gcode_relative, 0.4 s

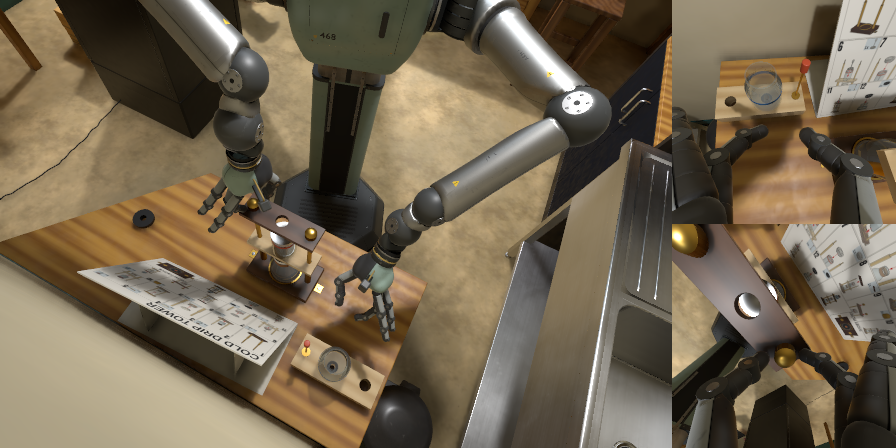R 507 -151 330, 0 0 -100, 63 -78 0, 33, tips 0 -26 145, 23 99 133, 0 25 147, -23 101 131. L 655 91 175, 57 -31 -76, -49 -87 -1, 35, tips 0 27 144, 23 -102 129, 0 -26 147, -23 -102 129. Base. Camera 900 13 1039, -46 2 -89, -13 99 9

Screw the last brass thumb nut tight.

T1 G91 G1 X-0.4 Y0.4 Z-0.3 A0.0 B0.1 C12.0 S33.0
T2 G91 G1 X0.0 Y0.0 Z0.0 A0.0 B0.0 C0.0 S35.6
